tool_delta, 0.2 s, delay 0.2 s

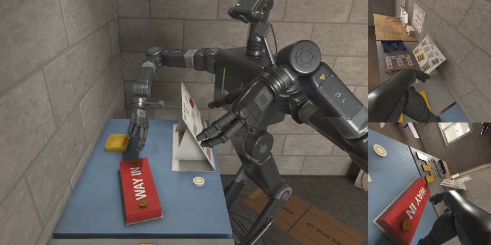R -182 602 907, -33 90 -28, 39 -14 -91, 96, tips 15 -12 123, 23 106 124, 6 106 125, -10 40 66, -21 39 60. L 60 270 496, -74 60 30, 22 -20 96, 96, tips 15 12 123, 23 -106 124, 6 -106 125, -10 -40 66, -21 -39 60. Base. Camera 750, 1 49 87, 100 -3 0

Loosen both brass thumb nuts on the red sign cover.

R504499501501502500500t500500500i499500500m499500500r500500500l500500500 L500500500500500500500t500500500i499500500m500500500r500500500l500500500 B500500500
